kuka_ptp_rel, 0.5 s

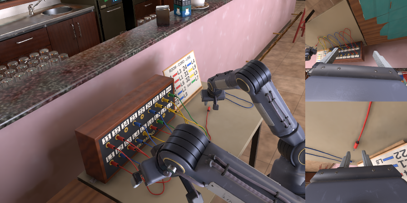R joints -39 43 -77 99 14 27 22, 518 -432 57, 34 -46 -82, 80 60 0, 35. L joints -21 -28 -17 91 -10 84 -32, 312 331 326, 53 -28 -80, 47 88 0, 110. Torso joints 323. Base. Camera 3 719 832, 53 -68 -51, -81 -57 -8

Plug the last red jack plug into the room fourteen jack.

R: PTP_REL {A1 2.34, A2 0.64, A3 2.10, A4 -0.23, A5 0.49, A6 -1.32, A7 -0.44}
